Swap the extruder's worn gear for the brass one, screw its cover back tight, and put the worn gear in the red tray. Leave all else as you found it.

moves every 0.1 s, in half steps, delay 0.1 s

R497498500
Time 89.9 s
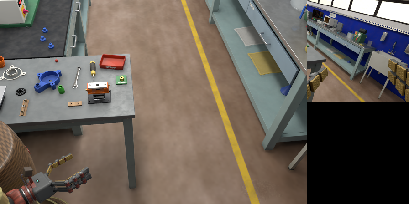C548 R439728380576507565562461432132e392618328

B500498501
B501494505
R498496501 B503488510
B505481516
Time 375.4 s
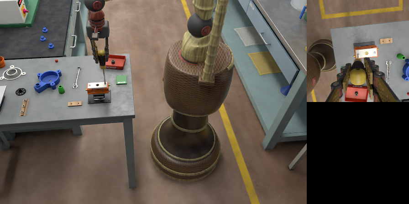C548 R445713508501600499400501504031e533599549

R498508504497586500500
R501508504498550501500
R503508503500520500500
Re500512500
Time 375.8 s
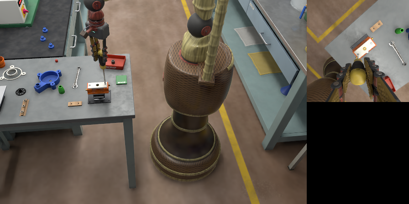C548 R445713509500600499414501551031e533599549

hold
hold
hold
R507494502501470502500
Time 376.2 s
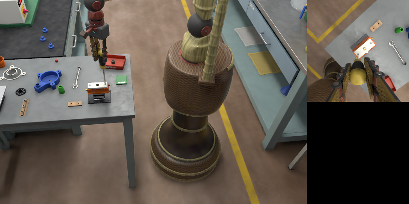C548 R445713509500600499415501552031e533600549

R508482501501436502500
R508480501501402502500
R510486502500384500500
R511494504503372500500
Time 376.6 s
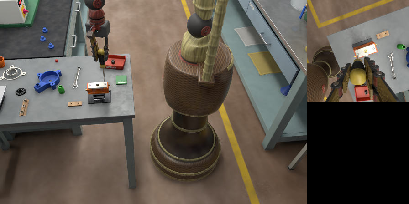C548 R445711508500600499400500506031e535599550

R510496505503370500500
R508496506503370500500
R506496508503372500500
R506496508501372502500
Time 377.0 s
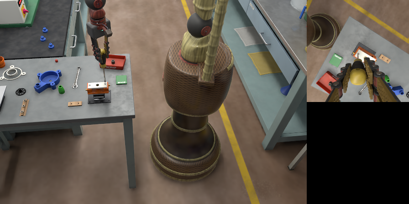C548 R447711509501600500433501426031e535599550

R505496506501370502500
R504496507503370500500
R501496510503370500500
R499496508503370500500
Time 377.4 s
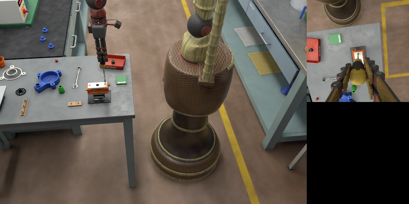C548 R447711510501600501515501401031e536599550

R499496508501370502500
R498496507501370502500
R497494505501370502500
R495496504504370502500
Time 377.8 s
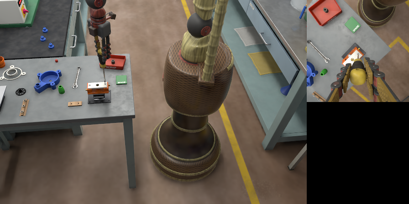C548 R446711511501600501587500450031e536599551

R497496503504370502500
R497496500503370500500
R497496500501370502500
R496500498501370502500
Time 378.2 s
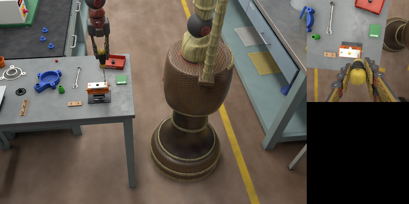C548 R445711511500600501593500537031e535599550

R499504498501372502500
R497510497501384502500
R500516497501408502500
R503512500500478500500
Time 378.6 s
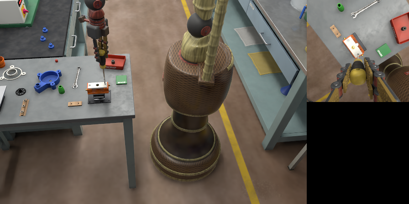C548 R444713510499600500535500594031e534599550

R504508505498552501500
R506508508497604500500
R506508508497624500500
R508508506497632500500
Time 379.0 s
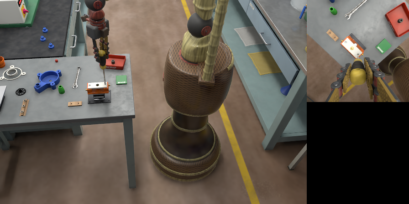C548 R444713511499600500566500575031e533599550

R510508505497632500500
R508508504497632500500
R510508502497632500500
R508508501497632500500
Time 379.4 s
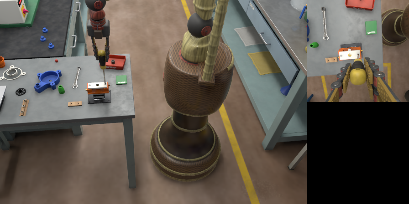C548 R446713511500600501600500496031e534599550

R510508499497632500500
R509508498497632500500
R509508498497632500500
R507508496497632500500
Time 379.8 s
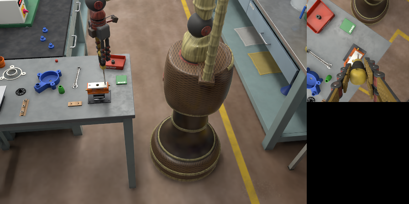C548 R447713511501600501560500420031e534599550

R506508498497632500500
R505508496497632500500
R502508496497634500500
R502508496498634501500
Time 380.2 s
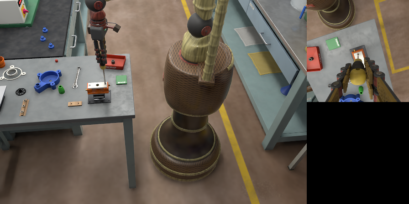C548 R447713509502600500475501403031e534599550

R500506497497632500500
R500506500497632500500
R498506501497632500500
R498506501497632500500
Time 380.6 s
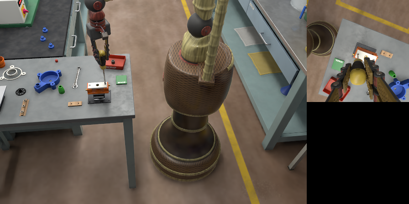C548 R446713508501600499409501459031e533599549

R497506503497628500500
R498506504497612500500
R500506503498590501500
R503506503498554501500
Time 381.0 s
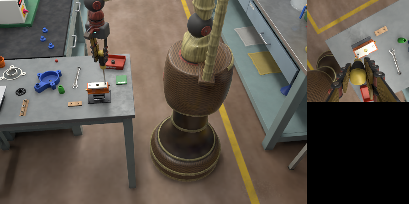C548 R445713509500600499407501538031e533599549

Re499516498
hold
hold
R504506502500502500500
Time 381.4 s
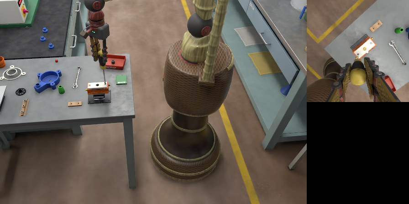C548 R445713509500600499414500552031e533600549

hold
hold
R505494503498470501500
R507484502500436503500
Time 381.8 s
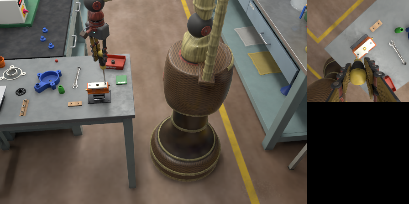C548 R445713508500600499414500551031e533600549

R510482502501404502500
R513486502503384500500
R511494504503372500500
R508496504503370500500
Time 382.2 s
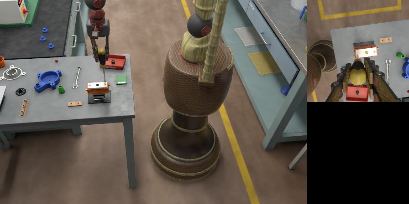C548 R446711508500600499401500485031e535599550

R507496505503370500500
R508496506503370500500
R506496508503370500500
R505496509503370500500
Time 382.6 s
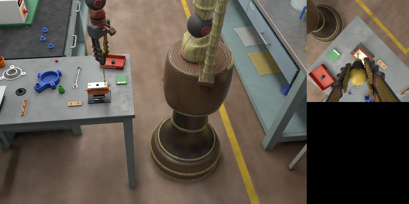C548 R447711509501600500451501413031e535599550

R502494509503370500500
R502496509501370502500
R499496508501370502500
R499496508503370500500
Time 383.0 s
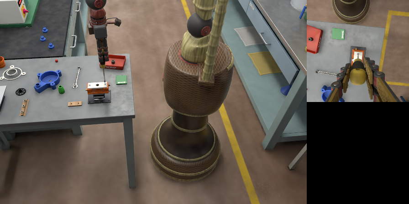C548 R447711510501600501537500407031e535599550

R498496507503370500500
R497496505503370500500
R495496504501370502500
R497496503501370502500
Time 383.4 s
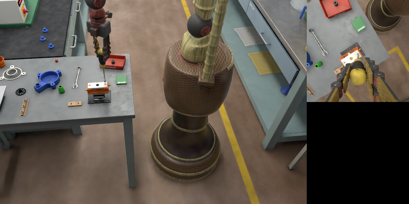C548 R446711511501600501596500471031e535599551

R498496501501370502500
R497496500503372503500
R496498498503372503500
R497504497501372502500
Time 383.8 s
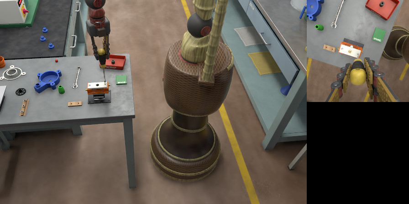C548 R445711511499600501583500556031e535599551

R499512496503382500500
R500518497501408502500
R501512502500478500500
R504508505497552500500
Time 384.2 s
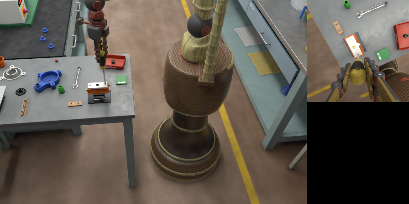C548 R444713510499600500525500597031e533599550

R506508508497604500500
R508508506497624500500
R508508506497632500500
R510508505497632500500
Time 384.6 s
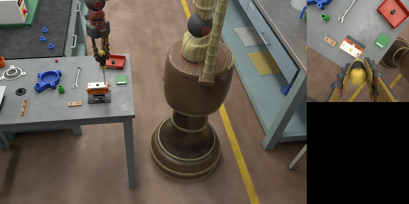C548 R445713511499600501581500559031e534599550

R508508504497632500500
R510508502497632500500
R508508501497632500500
R510508499497632500500
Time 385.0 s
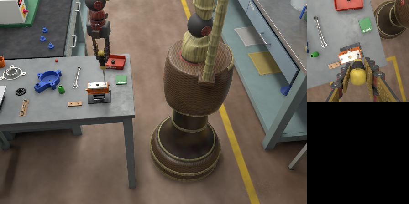C548 R446713511500600502597500474031e534599550

R509508498497632500500
R509508498496632501500
R507508496497632500500
R505508496497634500500
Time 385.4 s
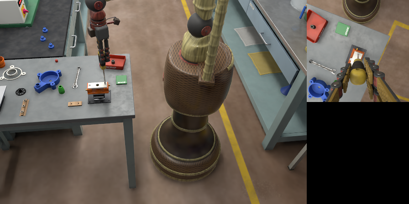C548 R447713510501600501541500409031e534599550

R503508495497634500500
R503508497497632500500
R503508497498632501500
R500508497497632500500
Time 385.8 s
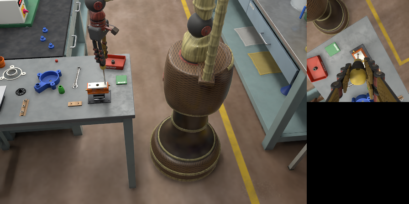C548 R447713509502600500454501411031e533599549

R499508498497632500500
R498508501497632500500
R498508501497632500500
R498508504497630500500
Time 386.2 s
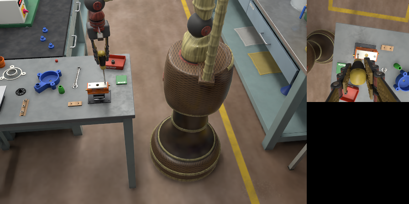C548 R446713508501600499402501480031e533599549

R498508504497614500500
R501508504498590501500
R503508503498552501500
R504508502498522501500
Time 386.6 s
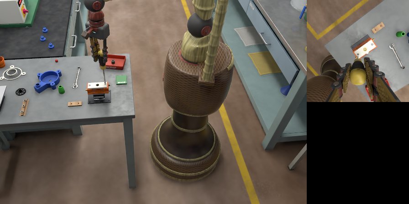C548 R445713509500600499413500548031e533599549

Re496514498
hold
hold
hold
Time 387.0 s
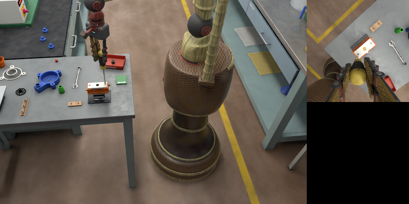C548 R445713508500600499414500552031e533600549

R505494503500470500500
R507482502500436500500
R510480502501404502500
R511484504501384502500
R511492504501372502500
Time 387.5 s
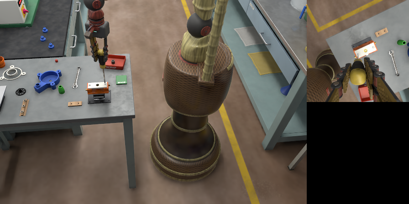C548 R445711508500600499401500517031e534599550

R508494504503370500500
R507496505503370500500
R508498506503370500500
R506496508503370500500
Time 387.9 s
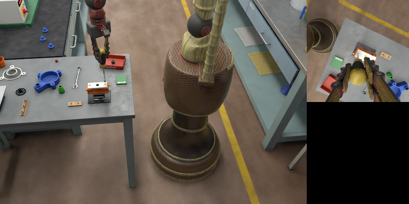C548 R446711509501600500425501434031e535599550

R505496509503370500500
R502494509501370502500
R502496509501372502500
R501496507503372500500
